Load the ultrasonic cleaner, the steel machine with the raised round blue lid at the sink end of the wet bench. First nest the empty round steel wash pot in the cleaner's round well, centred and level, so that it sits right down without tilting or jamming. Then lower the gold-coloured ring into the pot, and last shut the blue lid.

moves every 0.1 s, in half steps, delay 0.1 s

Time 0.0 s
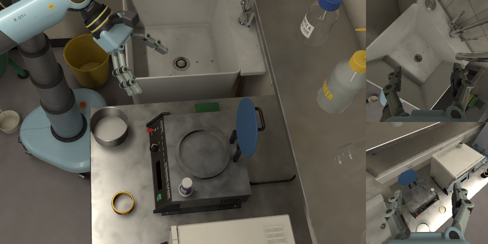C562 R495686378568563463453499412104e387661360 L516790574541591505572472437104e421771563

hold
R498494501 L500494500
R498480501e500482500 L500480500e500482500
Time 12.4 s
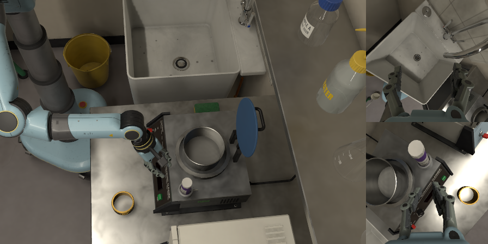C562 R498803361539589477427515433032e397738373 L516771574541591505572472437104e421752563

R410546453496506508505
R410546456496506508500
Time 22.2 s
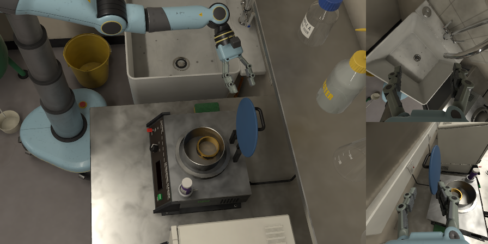C562 R563761415540548422409511460040e462719447 L516771575541591505572472437104e421752563

R503520462504498495494
R501518469502498496500
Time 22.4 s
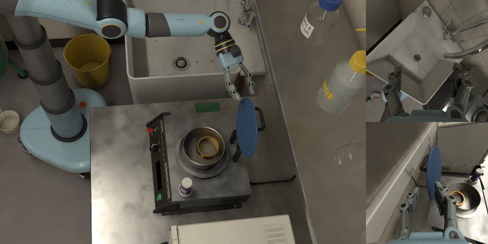C562 R563763410541548423409513460035e462721445 L516771574541591505572472437104e421752563

R502512476
R501504489502500499500
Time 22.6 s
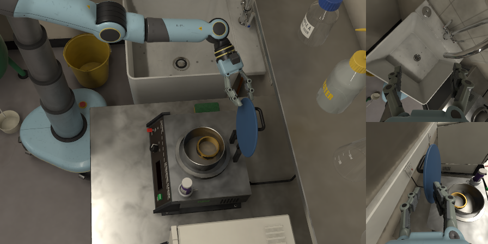C562 R564765407542548423410514459031e462721443 L516771575541591505572472437104e421752563

hold
hold
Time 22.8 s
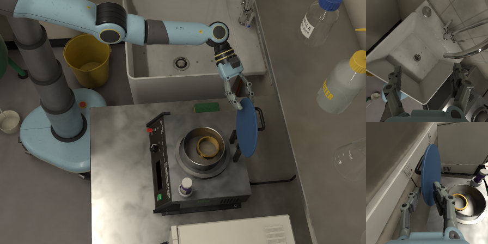C562 R564765406543548423410515459031e462721443 L516771574541591505572472437104e421752563

hold
R492498499500504497490
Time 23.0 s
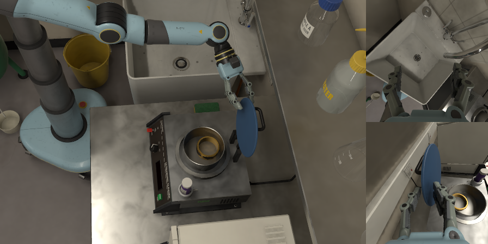C562 R564765406543548423410515459031e462721443 L516771575541591505572472437104e421752563

R483498498499510493500
R479500499500514490500
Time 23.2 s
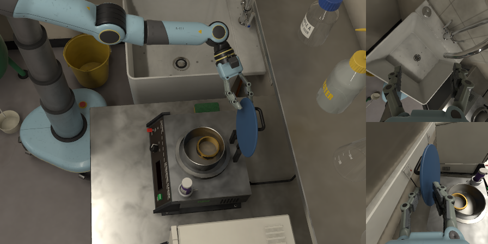C562 R562765406541547422409517462021e461723443 L516771574541591505572472437104e421752563

R478500497500516490500
R475502497500518487500
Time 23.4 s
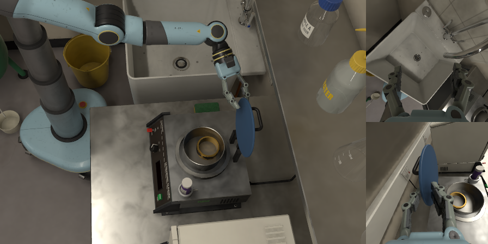C562 R560765405538546420408521468021e460724444 L516771575541591505572472437104e421752563

R473502498500520487500
R472502496499520486500
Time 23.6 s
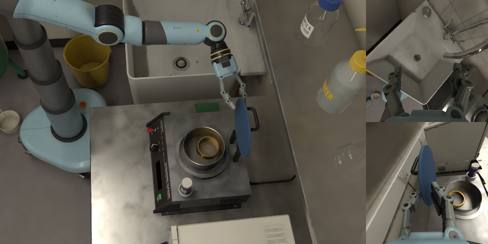C562 R557766405535544417407526475021e460724444 L516771575541591505572472437104e421752563

R469502496499520483500
R466508496500522480500
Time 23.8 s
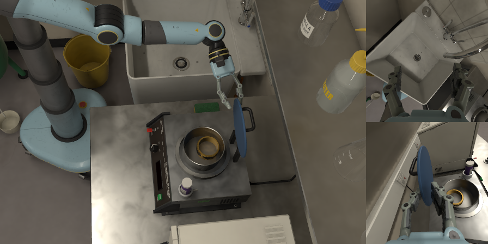C562 R554766405531541414407532481021e459726445 L516771575541591505572472437104e421752563

R466508496498522478500
R466510496498520478500
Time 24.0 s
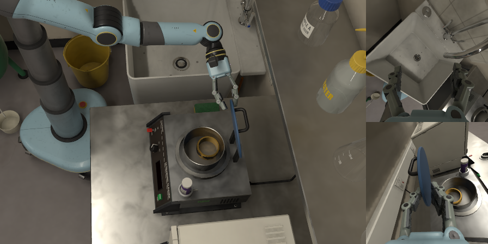C562 R551767405527538412409539489021e458727446 L516771575541591505572472437104e421752563

R465512497498518478500
R464514495498518478500
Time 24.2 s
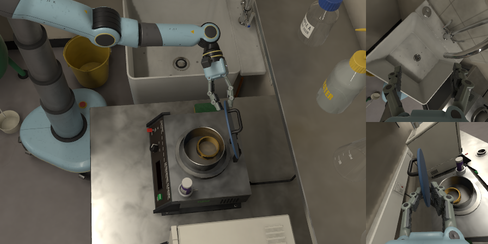C562 R547768404524536410412547495021e456730446 L516771575541591505572472437104e421752563

R464516495497518477500
R466518496496516475500
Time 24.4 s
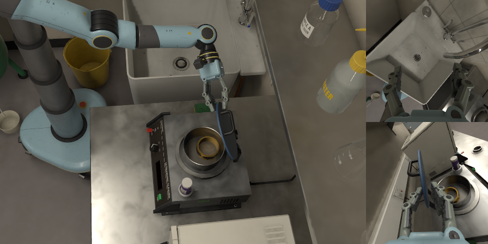C562 R543770404521533408416555500021e454733446 L516771575541591505572472437104e421752563

R466520496498514474500
R466522496498512474500
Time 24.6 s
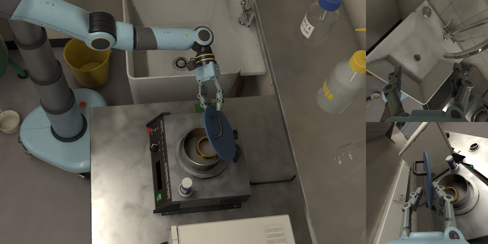C562 R540772403520530407422563504021e452736446 L516771575541591505572472437104e421752563

R466526496498510474500
R469530496499508473500
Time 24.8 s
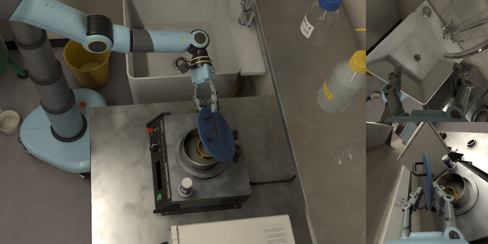C562 R536775403519527406429570506021e449739446 L516771575541591505572472437104e421752563

R469534496499506473500
R470538498501504472500
